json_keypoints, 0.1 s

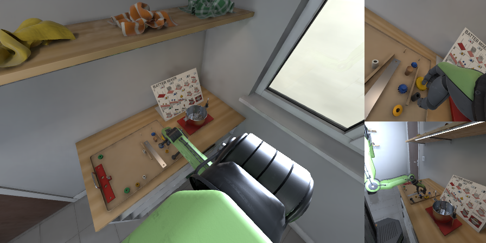R 475 -234 76, 0 0 -100, 97 -22 0, 37, tips 15 21 124, 23 73 125, 6 73 125, -10 40 66. Base. Head -41 53. Camera 106 -49 800, 46 -40 -80, -65 -76 0
{"arm": {"points": [474.5, -233.8, 196.4, 447.2, -228.0, 76.4, 502.3, -240.6, 76.5], "thumb": [15.0, 21.2, 124.4], "index": [23.4, 72.6, 125.5], "middle": [6.1, 72.8, 125.4], "ring": [-9.9, 40.3, 66.1]}, "base": [0.0, 0.0, 0.000], "head": [-0.713, 0.919]}

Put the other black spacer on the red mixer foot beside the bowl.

{"arm": {"points": [474.1, -233.6, 193.1, 446.7, -227.8, 73.0, 501.8, -240.3, 73.1], "thumb": [15.3, 21.7, 124.4], "index": [23.3, 71.8, 125.6], "ring": [-9.9, 40.4, 66.0]}, "head": [-0.711, 0.919]}
